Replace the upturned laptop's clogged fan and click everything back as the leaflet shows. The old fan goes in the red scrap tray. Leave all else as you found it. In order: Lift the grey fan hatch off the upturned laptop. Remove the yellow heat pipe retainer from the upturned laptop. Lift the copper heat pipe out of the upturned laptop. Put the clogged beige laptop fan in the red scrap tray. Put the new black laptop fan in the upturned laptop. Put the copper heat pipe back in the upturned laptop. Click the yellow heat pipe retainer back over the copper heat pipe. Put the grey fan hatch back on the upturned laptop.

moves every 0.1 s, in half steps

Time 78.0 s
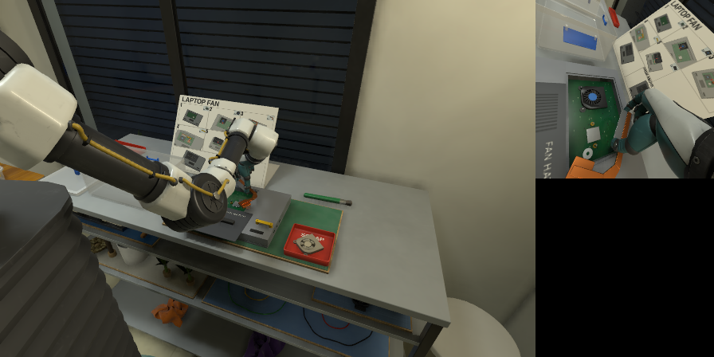C533 R480635447496600497446501584038t515509625i515580625m507545564r490542557l478541552e467583356

R450496513499458501500
R450496513499458501500
R450494513499456501500
R451494512499458501500
R452496510499460501500
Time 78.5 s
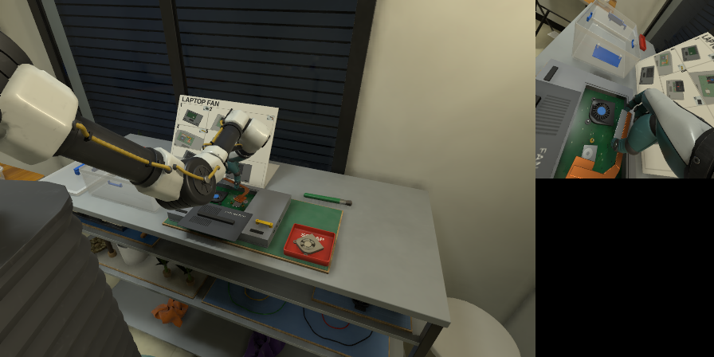C533 R470635450496600495422500563038t515509625i515580625m507545564r490542557l478541552e460581368

R458500510499464501500
R469510507499474501500
R480520504500486500500
R491518497
hold
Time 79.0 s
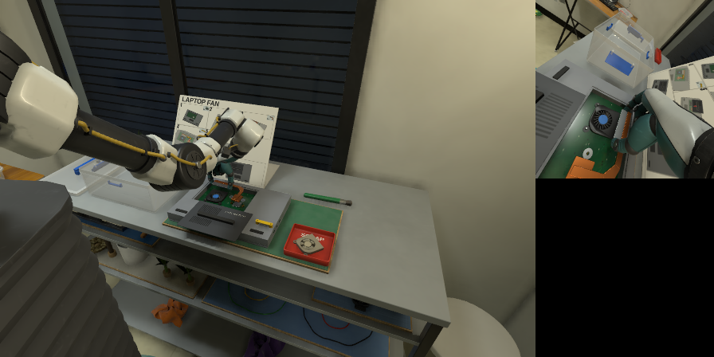C533 R462638452497600493410500544038t515509625i515580625m507545564r490542557l478541552e454577376

hold
hold
hold
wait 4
R497500500499498499500
R494506500496494499500
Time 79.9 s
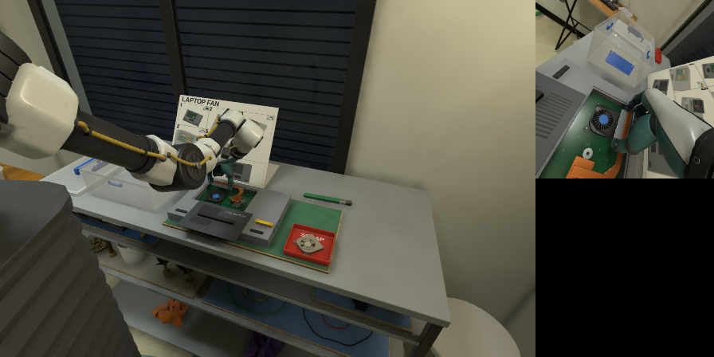C533 R462639452497600493410500544038t515509625i515580625m507545564r490542557l478541552e454577376

R493510502
R494512497
R497510497
R497508497
R499506499
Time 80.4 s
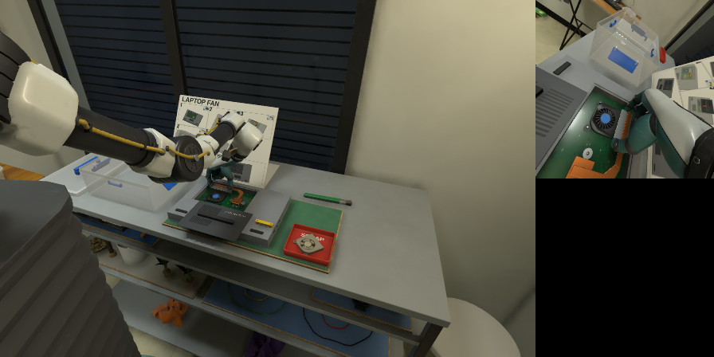C533 R462642452497600491409501542038t515509625i515580625m507545564r490542557l478541552e453575380

R497506497
R497504497
R497504497
hold
hold
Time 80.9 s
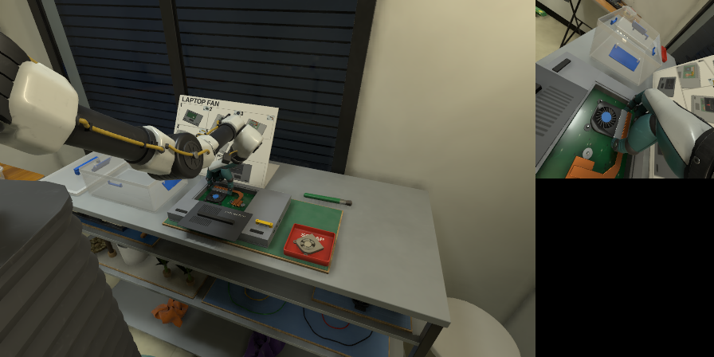C533 R462644452497600492409501542038t515509625i515580625m507545564r490542557l478541552e452574381

hold
hold
hold
hold
R497496494
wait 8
R497498497t499507500i501494500
Rt500503500i501498500
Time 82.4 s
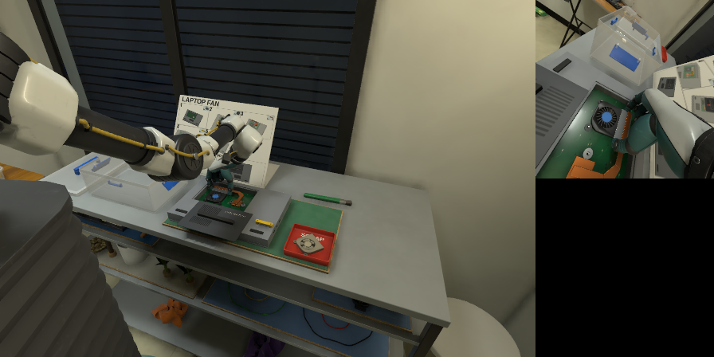C533 R462644452497600492409501542038t514509625i514580625m507545564r490542557l478541552e452574381

Rt500499500i500501500
Rt501497500i500503500
Rt500496500i499504500
Ri500504500
Rt500499500
Rt500501500i500503500
R497496497i500503500
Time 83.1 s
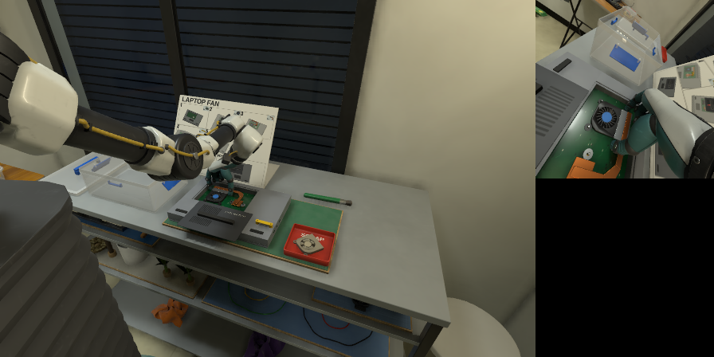C533 R462644452497600492409501542044t515506625i514583625m507545564r490542557l478541552e452574381

R497492497
R497486494
R497478494i500502500m500499502r500499502l500500501
R497472494i500501500
R498466496m500499505r500500503l500499504
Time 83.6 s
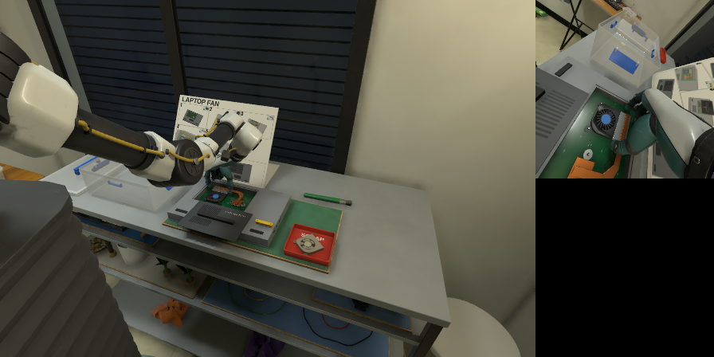C533 R461641451497600492409501542044t515507625i514587625m507544566r490541558l478541552e453576378

R499462499m500500506r500500504
R499470499i501500500m500500506r500500504l501498505
R497482497m500500505r499500503
Rl501499503
Rr500500502
hold
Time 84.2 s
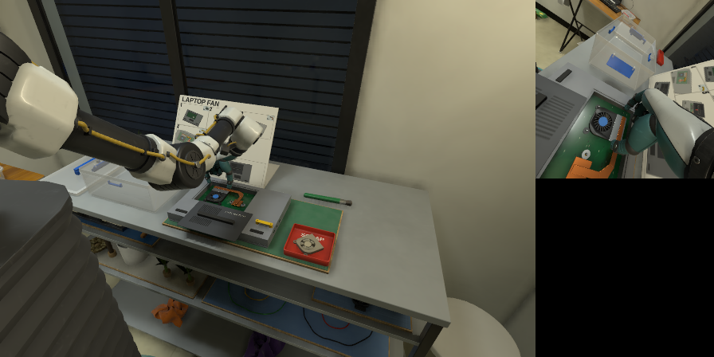C533 R461637451497600492409501542044t515507625i515587625m507544574r490541564l479539559e454577377

R501492496500504500500t500509500i500489500r500499502l500500501
R507482490500508500500t500510500i500487500
R518480478501518499500t500510500i500488500
R528484464501528499500t500509500i500488500
R535494454501538499500t500509500i500489500
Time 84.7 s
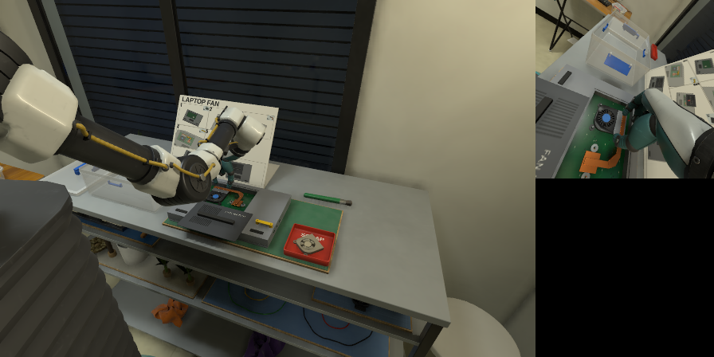C533 R465634447497600492416502554023t515519625i515570625m507544574r490540566l479539559e458581369

R539496449501542499500t500509500i500495500
R539496449503544497500t500503500
R541496450503542497500t501504499i501494499m500500499r500500499l500500499
R541496450501542499500t500504500i500498500m499500500r500500501l501500500
R541498450501542499500t500504499i500498499r501500500
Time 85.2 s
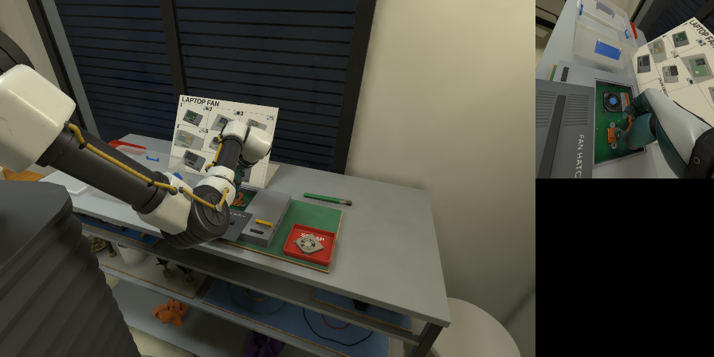C533 R475634436497600495439502579011t515528624i516563625m506544574r490540566l479539559e470585347

R539498449501544499500t500502500i499501500m500500501r500500501l500500501
R539498449501542499500t500503499i500497499l500501500
R541496450500542497500t501506499i501493499m500500497r500500497l500500498
R541498450501542496500t500500501i500501501m499500500r500499500l501500500
R541498450501544496500t500502500i500501500m499500500r500499500
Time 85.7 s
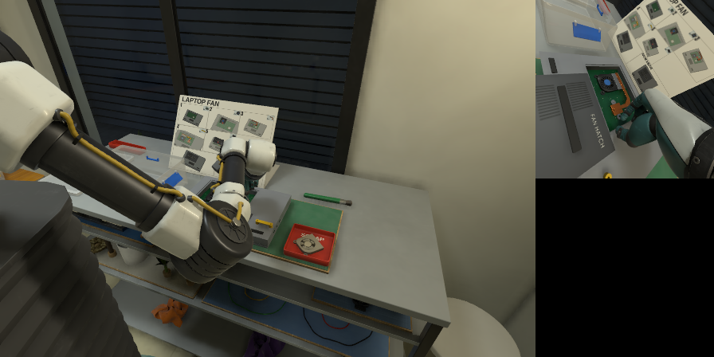C533 R485634424497600497470502595006t515531624i516561625m506544573r490540565l479539559e481579327

R541498450503544497500t499497501i499505501m500500502r500500502l500500501
R541496450501542499500
R539498452501542499500
R539498452500542497500t500499500
R539498452500544497500
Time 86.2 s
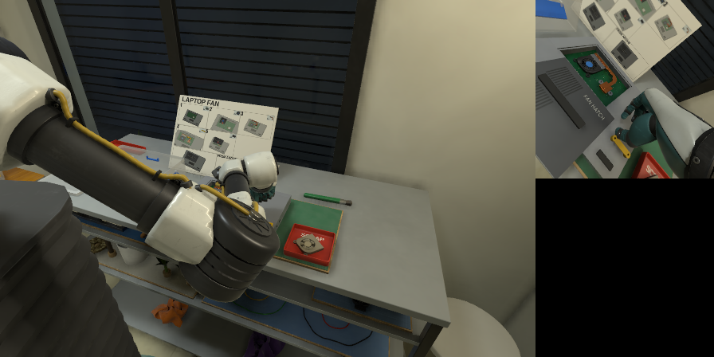C533 R495634413498600499504502600009t515530624i515564625m506544574r490540566l479539560e490567312

R538496453501542499500
R538498453503542497500
R533500459501536499500
R524502468501530499500
R516502480500520500500
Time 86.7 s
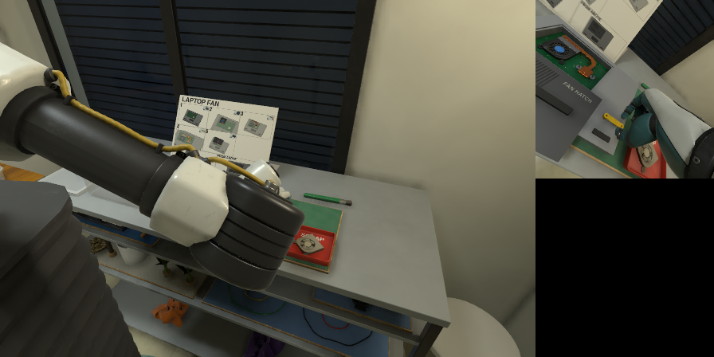C533 R503634404500600500532500595009t515529624i515564625m506544574r490540566l479539560e496554307

R507500490
hold
hold
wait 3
R500498503
hold
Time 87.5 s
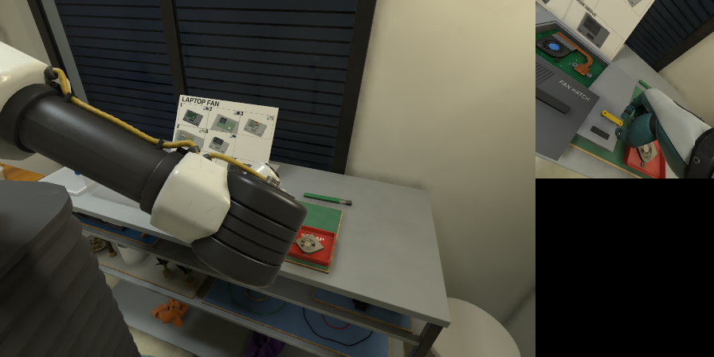C533 R504635403499600500535500594009t515529624i515564625m506544574r490540566l479539560e496553306

hold
hold
R503506503500502497500
R506516505
R504522504500502500500
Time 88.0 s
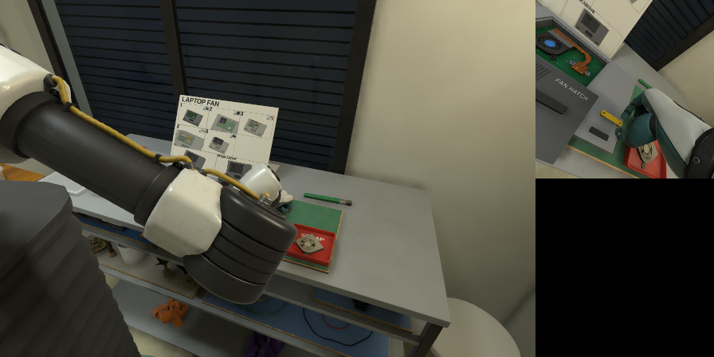C533 R505636403500600500535500594009t515529624i515564625m506544574r490540566l479539560e494557305

R500518503
R499510501
hold
hold
hold
Rt500505500i500496500
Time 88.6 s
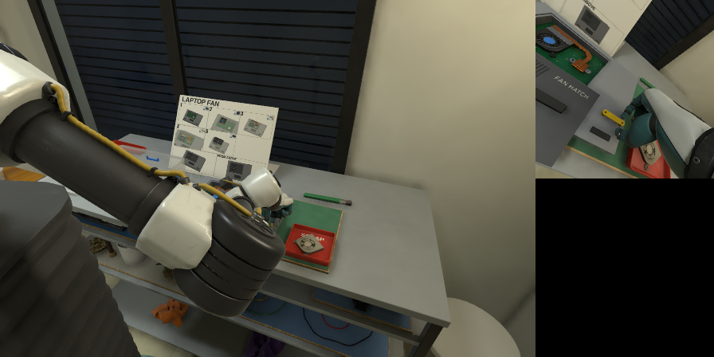C533 R505639404500600500535500594010t515529624i515564625m506544574r490540566l479539560e491562305

hold
Rt500506500i500495500
Rt500505500i500495500
Rt500506500i500495500
Rt500506500i500495500
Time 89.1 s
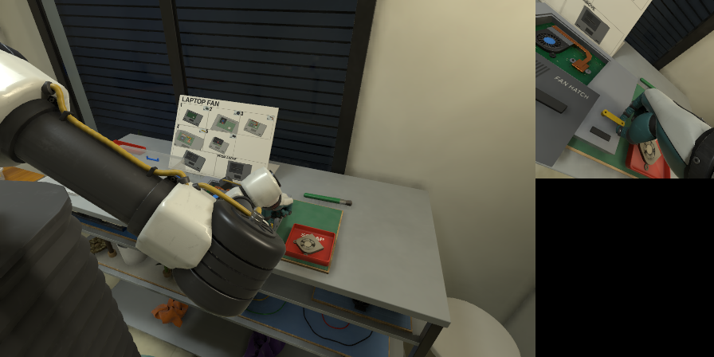C533 R505639404500600500535500594002t515534625i516558626m506544574r490540566l479539560e491562305

Rt501504499i501497499
Rt501509497i501493497m500500498r500500498l500500499
Rt501513495i502489495m500500497r500500497l501500497
Rt501514495i502489496m500500497
R499496501i502488496m500500497r500500497l501501497
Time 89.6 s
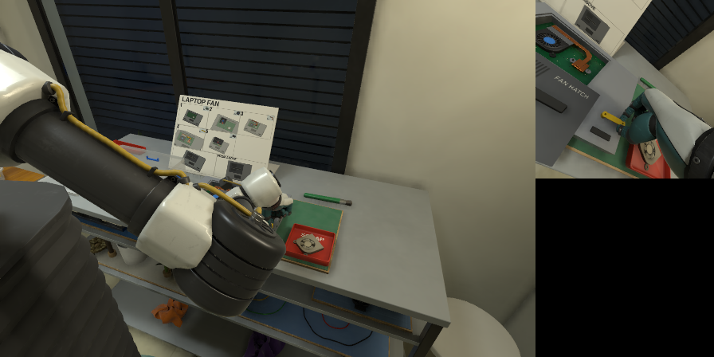C533 R505639404500600500535500594000t515536624i516557625m506544572r490540563l479539557e491562305

R499486501m500500497r500500497l501500497
R490480510t502511497i502490497m500500497r500500497
R478476526500502497500t502507498i501493498m500500497r500500497l500500498
R461482548t502505498i501494498m500500497
R443488570501502496500i500494498m500500497r500501499l500501499
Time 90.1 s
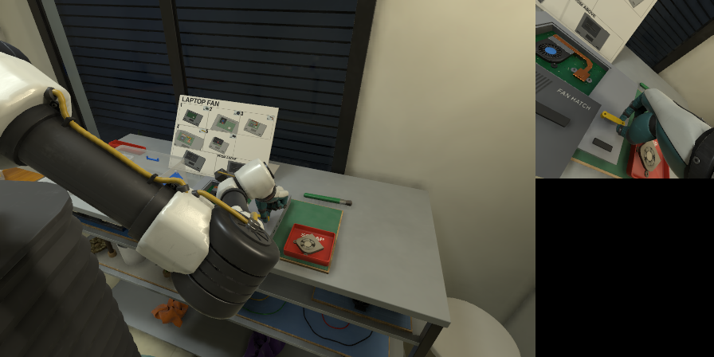C533 R501636409501600500536500593000t515535624i516557626m506544567r490540559l479540554e489566307

R432494584501502496500
R427498593500502494500m500500499r499502500l500501500
R430498590500504494500
R434498583500502494500
R447504565501502496500
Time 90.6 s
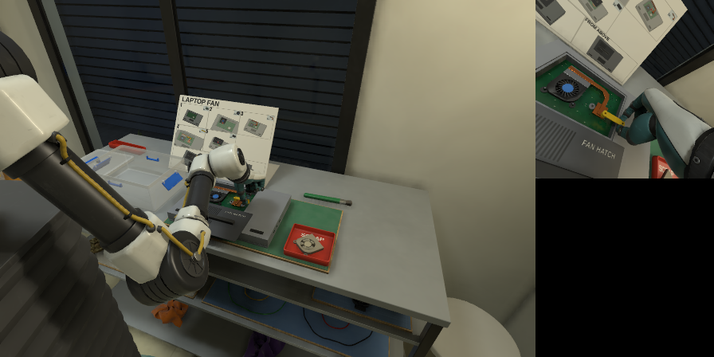C533 R486635429505600500538498592001t515535624i516557625m506544566r490542559l479541554e463593325

R465514541
R482520519
hold
hold
hold
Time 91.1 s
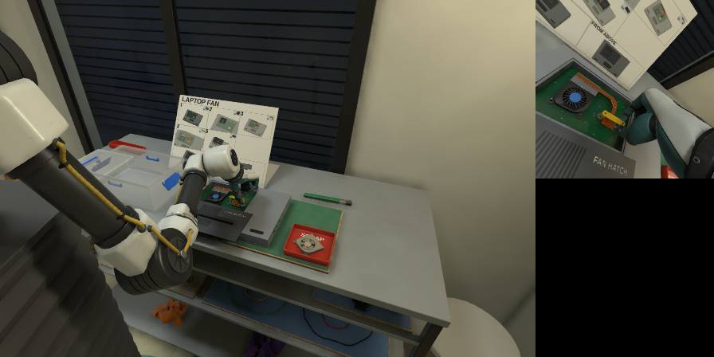C533 R483639433505600501538497592001t515535624i516557625m506544566r490542559l479541554e455596332

hold
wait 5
R499502501
R500506503503498500500
R497508503
R499508501
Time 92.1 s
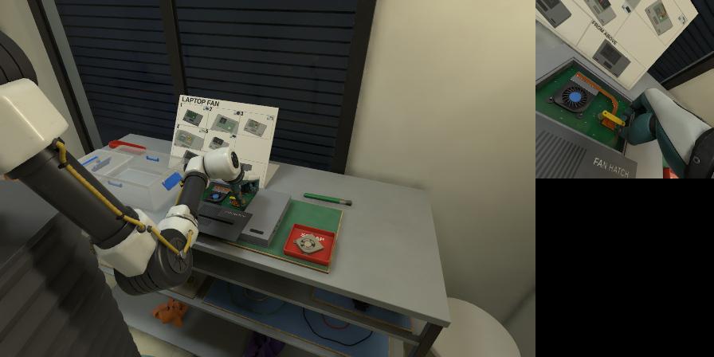C533 R483640434505600502538496593001t515535624i516557625m506544566r490542559l479541554e455596331

R497508500
R499506499
R499506499
R499506499
hold
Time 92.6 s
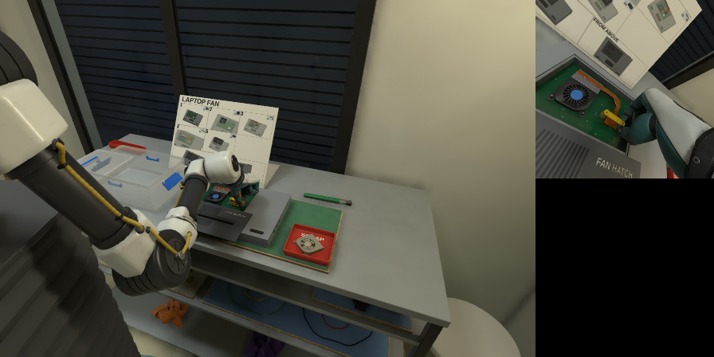C533 R483642433505600502538496593000t515535624i516557625m506544566r490542559l479541554e454597331

hold
hold
Rt500503499i500497499m500500501
Rt500501500i500499500m500500499
Rt500498500i500502500m500500499
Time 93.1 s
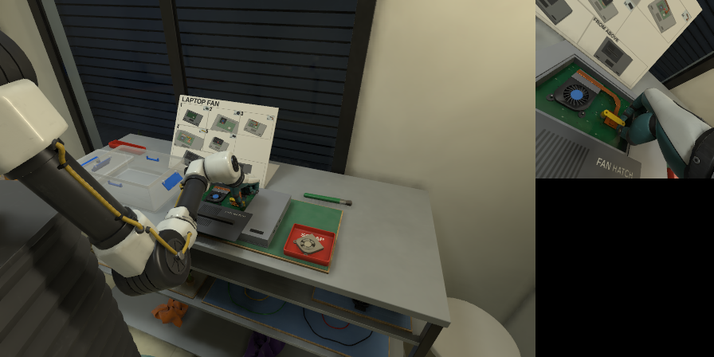C533 R483642433505600502538496593001t515535624i516558626m506544566r490542559l479541554e454597331

Rt500496500i499504500m500500499
Rt500495500i499505500
hold
Ri500502500
Rt501500500i500502500m500500501r500500501l500500501
R497490500m500500502r500500502l500499502
